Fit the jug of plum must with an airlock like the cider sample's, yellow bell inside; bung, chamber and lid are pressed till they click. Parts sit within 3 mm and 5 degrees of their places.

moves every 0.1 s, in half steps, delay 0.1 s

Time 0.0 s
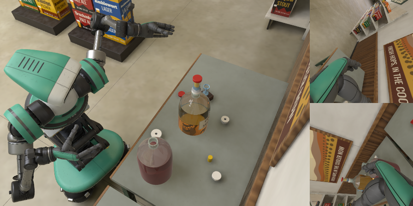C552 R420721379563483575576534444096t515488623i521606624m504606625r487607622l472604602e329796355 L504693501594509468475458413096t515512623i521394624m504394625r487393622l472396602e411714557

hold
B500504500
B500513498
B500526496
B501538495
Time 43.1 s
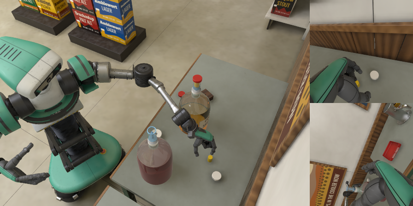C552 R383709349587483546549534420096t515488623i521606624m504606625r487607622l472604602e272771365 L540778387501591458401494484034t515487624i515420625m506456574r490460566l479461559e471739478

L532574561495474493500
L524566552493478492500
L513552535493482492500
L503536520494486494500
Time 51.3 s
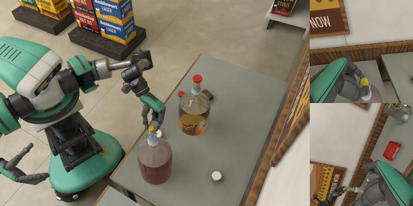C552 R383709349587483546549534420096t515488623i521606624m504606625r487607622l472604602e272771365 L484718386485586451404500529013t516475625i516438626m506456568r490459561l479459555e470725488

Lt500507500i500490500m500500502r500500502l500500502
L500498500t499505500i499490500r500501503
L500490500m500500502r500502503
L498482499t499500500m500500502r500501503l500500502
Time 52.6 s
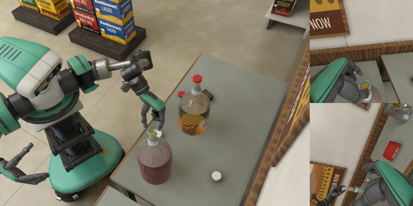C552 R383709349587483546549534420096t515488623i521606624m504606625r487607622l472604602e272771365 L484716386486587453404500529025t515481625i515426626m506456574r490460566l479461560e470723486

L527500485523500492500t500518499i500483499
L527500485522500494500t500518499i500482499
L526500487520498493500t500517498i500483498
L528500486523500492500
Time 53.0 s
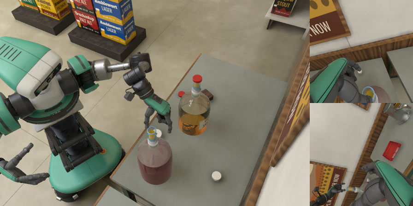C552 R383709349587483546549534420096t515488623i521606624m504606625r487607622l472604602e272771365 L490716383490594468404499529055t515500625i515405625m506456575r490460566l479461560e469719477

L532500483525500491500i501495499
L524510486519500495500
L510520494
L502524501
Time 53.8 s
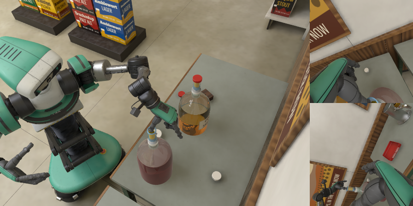C552 R383709349587483546549534420096t515488623i521606624m504606625r487607622l472604602e272771365 L497722381495598484404500529072t515512623i516394624m506456575r490460566l479461560e468718469

hold
L501498503
hold
L501498503
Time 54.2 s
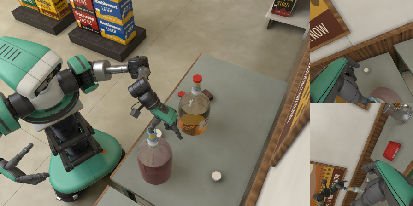C552 R383709349587483546549534420096t515488623i521606624m504606625r487607622l472604602e272771365 L496723380495598484404500528072t515512623i516394624m506456575r490460566l479461560e468718470

hold
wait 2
L502496501
L502492501
L499478502
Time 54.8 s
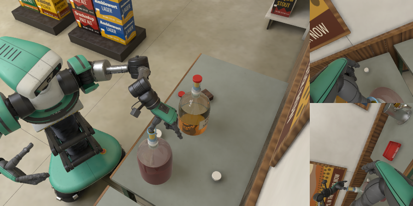C552 R383709349587483546549534420096t515488623i521606624m504606625r487607622l472604602e272771365 L497723381495598484404500529072t515512623i516394624m506456575r490460566l479461560e468718470

L497464501
L488468505495500502500
L478484511485500503500
L473498515478500506500
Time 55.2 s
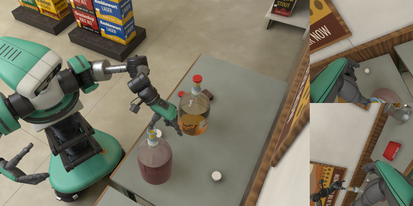C552 R383709349587483546549534420096t515488623i521606624m504606625r487607622l472604602e272771365 L496717381494598482404500528072t515512623i516394624m506456575r490460566l479461560e467715469

L471500516476500507500
L471500516477500508500
L469498515477500508500
L469498515477500508500
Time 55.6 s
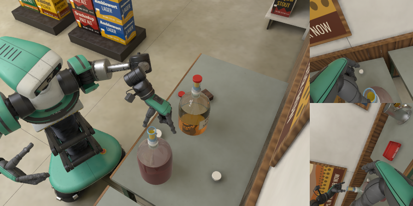C552 R383709349587483546549534420096t515488623i521606624m504606625r487607622l472604602e272771365 L490716384490594466404500528072t515512623i516394624m506456575r490460566l479461560e469720478

L471500516477500508500
L478500511484500505500
hold
hold
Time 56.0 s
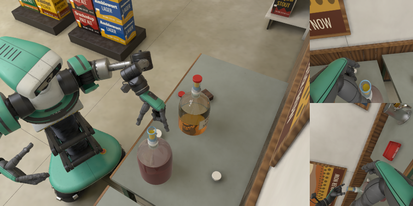C552 R383709349587483546549534420096t515488623i521606624m504606625r487607622l472604602e272771365 L484716386486587453404500528072t515512623i516394624m506456575r490460566l479461560e470724486

hold
L513500493510502499500e500486488
L525500489518502496500
L528500486522502494500
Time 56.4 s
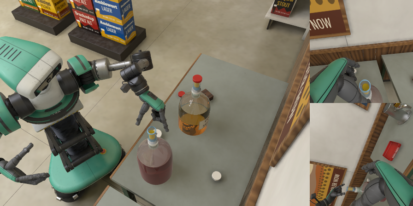C552 R383709349587483546549534420096t515488623i521606624m504606625r487607622l472604602e272771365 L484716385486588454404500528072t515512623i516394624m506456575r490460566l479461560e470723485

L527500485522500494500
L527500485520500493500
L527498485520500493500
L529500484523500492500
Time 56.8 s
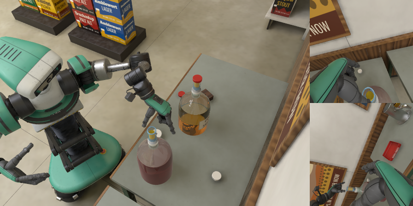C552 R383709349587483546549534420096t515488623i521606624m504606625r487607622l472604602e272771365 L490716383489594468404499529072t515512623i516394624m506456575r490460566l479461560e469719477

L529502484524500493500
L519514490517500494500
L506524497
L502526501
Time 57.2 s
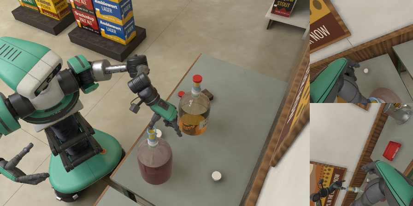C552 R383709349587483546549534420096t515488623i521606624m504606625r487607622l472604602e272771365 L496718380494598484404499529072t515512623i516394624m506456575r490460566l479461560e467715468

L499522502
L500516500
L498510499
hold
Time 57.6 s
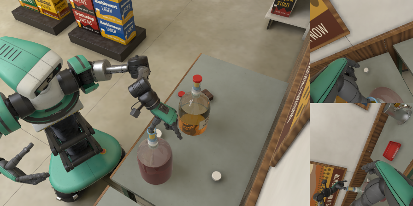C552 R383709349587483546549534420096t515488623i521606624m504606625r487607622l472604602e272771365 L496723380495599484404500529072t515512623i516394624m506456575r490460566l479461560e468717470

hold
L502500501
Lt501501500
L501500503
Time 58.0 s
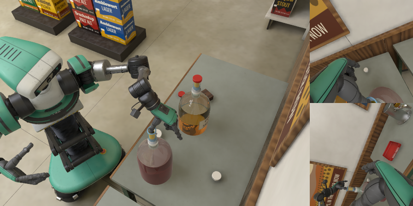C552 R383709349587483546549534420096t515488623i521606624m504606625r487607622l472604602e272771365 L496723380494599484404499529072t515512623i516394624m506456575r490460566l479461560e468718470

hold
Lt500499500
hold
L500496500
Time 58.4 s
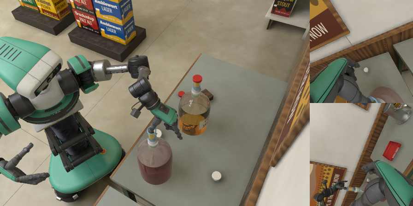C552 R383709349587483546549534420096t515488623i521606624m504606625r487607622l472604602e272771365 L496723381494599484404499529073t516513623i516394624m506456575r490460566l479461560e468718470

L500488500t499499500
L500472500
L498460503497500501500
L486468508489500503500
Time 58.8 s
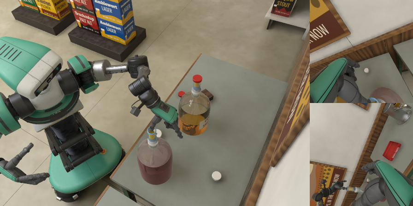C552 R383709349587483546549534420096t515488623i521606624m504606625r487607622l472604602e272771365 L497719381494598484404499529072t515512623i516394624m506456575r490460566l479461560e467716469

L474488513482500504500
L471498516478500506500
L471500516477500508500
L471498516477500508500
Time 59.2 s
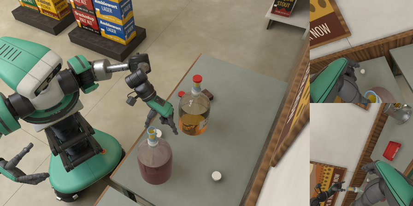C552 R383709349587483546549534420096t515488623i521606624m504606625r487607622l472604602e272771365 L492717382492596473404500529072t515512623i516394624m506456575r490460566l479461560e468718474

L469500515477500508500
L471498516477500508500
L472500514478500506500
L483498509486500504500
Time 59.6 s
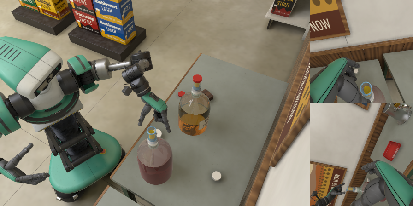C552 R383709349587483546549534420096t515488623i521606624m504606625r487607622l472604602e272771365 L486716385487589457404500529072t515512623i516394624m506456575r490460566l479461560e470722484

L494500503
hold
hold
hold
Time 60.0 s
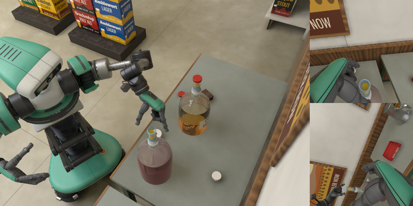C552 R383709349587483546549534420096t515488623i521606624m504606625r487607622l472604602e272771365 L483716386485586452404500529072t515512623i516394624m506456575r490460566l479461560e470724487

hold
L512498495508500498500
L523498488518500496500
L528500483522500494500
L528500483522500494500
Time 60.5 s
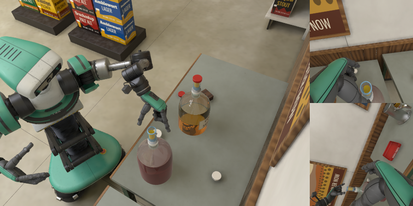C552 R383709350587483546549534420096t515488623i521606624m504606625r487607622l472604602e272771365 L486716385486589457404499529072t515512623i516394624m506456575r490460566l479461560e470722483

L526498487520500493500
L526500487521500491500
L529500484523500492500
L530502483524500493500
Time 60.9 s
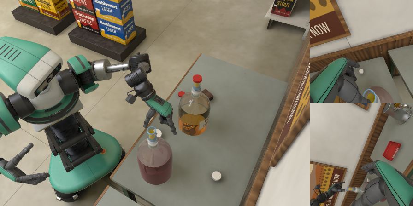C552 R383709349587483546549534420096t515488623i521606624m504606625r487607622l472604602e272771365 L491717382490595470404499529072t515512623i516394624m506456575r490460566l479461560e469718474

L520512488516500495500
L506524497
L501526503
L501522503
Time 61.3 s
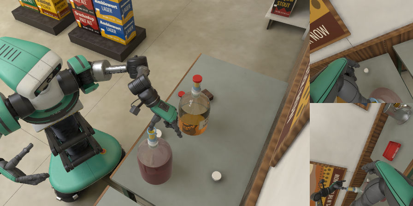C552 R383709349587483546549534420096t515488623i521606624m504606625r487607622l472604602e272771365 L496719380494598484404499529072t515512623i516394624m506456575r490460566l479461560e467716468

L500516500
L498510499
hold
Lt500501500
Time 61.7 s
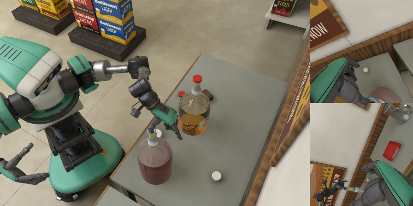C552 R383709349587483546549534420096t515488623i521606624m504606625r487607622l472604602e272771365 L496723380494598483404499529072t515512623i516394624m506456575r490460566l479461560e468718470

hold
L502500501
hold
L502500501
L501500503t501499500
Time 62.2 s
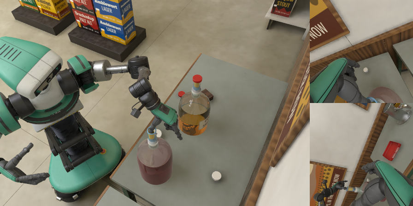C552 R383709349587483546549534420096t515488623i521606624m504606625r487607622l472604602e272771365 L496723380494598483404499529073t515513623i516394624m506456575r490460566l479461560e468718470

hold
L500496500
L500488500t500499500
L500472500
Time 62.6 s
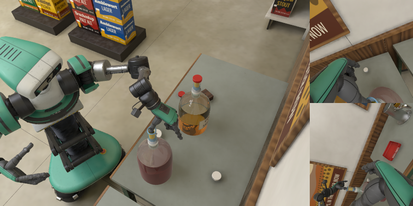C552 R383709349587483546549534420096t515488623i521606624m504606625r487607622l472604602e272771365 L497723380494598483404499529072t516512623i516394624m506456575r490460566l479461560e468718470

L496460503498500499500
L484470507490500501500
L474486513482500504500
L472498517478500506500
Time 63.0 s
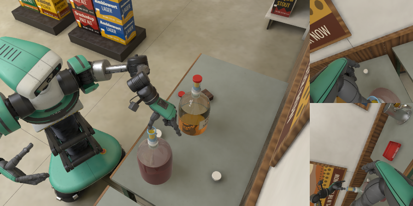C552 R383709349587483546549534420096t515488623i521606624m504606625r487607622l472604602e272771365 L495717381493597479404500529071t516511623i516394624m506456575r490460566l479461560e467716470

L472498517477500508500t500501500
L469500515477500508500
L469498515477500508500
L469500515477500508500
